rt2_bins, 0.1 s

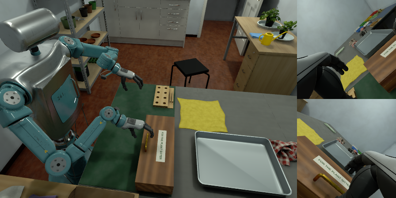R 562 -95 159, 34 0 -94, 94 0 34, 76, tips 16 1 125, 21 92 126, 4 92 126. L 465 160 260, 28 0 -96, -96 0 -28, 76, tips 15 -2 124, 21 -92 126, 4 -92 125. Base. Camera 666 -685 927, -10 75 -66, 99 13 0

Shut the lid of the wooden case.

0 122 125 137 128 128 128 54 128 128 128 128 128 128 128 128 128 128 128 128 128 128 128 53 128 128 128 128 128 128 128 128 128 128 128 128
